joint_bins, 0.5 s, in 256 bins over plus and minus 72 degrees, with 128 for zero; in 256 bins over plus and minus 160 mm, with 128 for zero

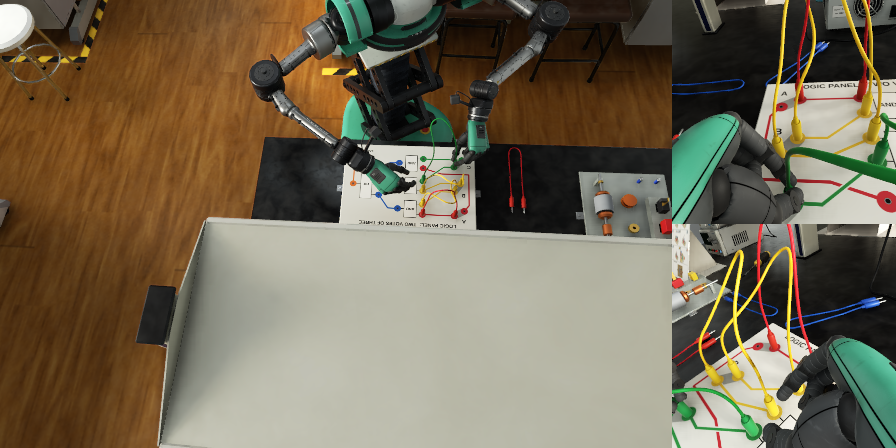R joints 80 81 -72 106 118 -34 22, 559 -245 111, 0 75 -66, 100 1 0, 12, tips 15 28 124, 15 66 125, 6 44 75, -10 40 66, -21 39 60. L joints 93 30 -84 103 51 -54 84, 561 -81 79, -2 -48 -87, -99 12 -4, 0, tips 17 -37 123, 17 -53 124, 6 -45 63, -10 -43 57, -22 -42 51. Torso joints 164. Base. Camera 1138 -640 1396, -39 10 -92, 42 90 -8

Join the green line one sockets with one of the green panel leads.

128 128 128 128 128 128 128 32 128 128 128 128 128 128 128 128 128 128 128 128 128 128 128 128 128 128 128 128 128 128 0 127 129 129 127 126 129 128 128 130 128 129 130 129 129 130 128 128 128 128
